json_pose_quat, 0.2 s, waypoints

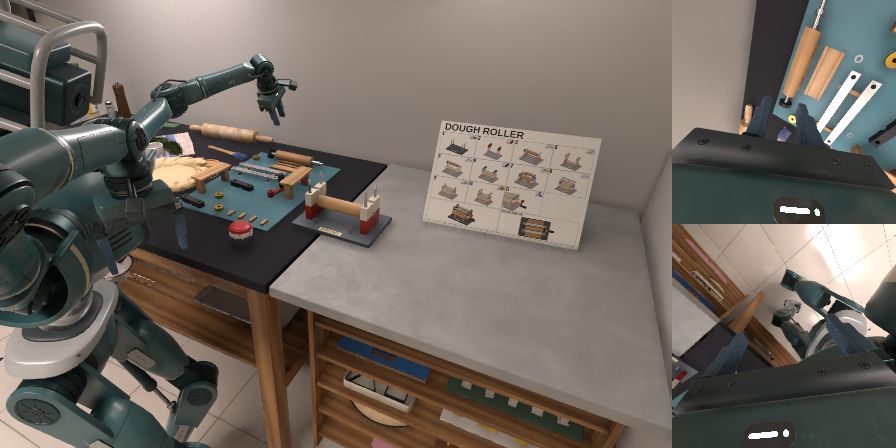R 200 -122 1133, 0 0 -100, -84 -54 1, 110. L 431 728 1094, 20 37 -91, -43 -80 -42, 35. Base. Camera 451 -774 1573, 10 85 -52, 99 -12 0
{"right": {"position": [0.200, -0.122, 1.133], "rotation": [0.003, 0.876, -0.481, -0.001], "gripper": 0.110}, "left": {"position": [0.431, 0.728, 1.094], "rotation": [0.209, -0.946, 0.242, -0.054], "gripper": 0.035}, "base": [0.000, 0.000, 0.000]}

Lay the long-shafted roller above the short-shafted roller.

{"right": {"position": [0.199, -0.120, 1.133], "rotation": [0.002, 0.877, -0.481, -0.001]}, "left": {"position": [0.430, 0.730, 1.093], "rotation": [0.209, -0.946, 0.241, -0.054]}, "base": [-0.017, 0.022, -0.042]}
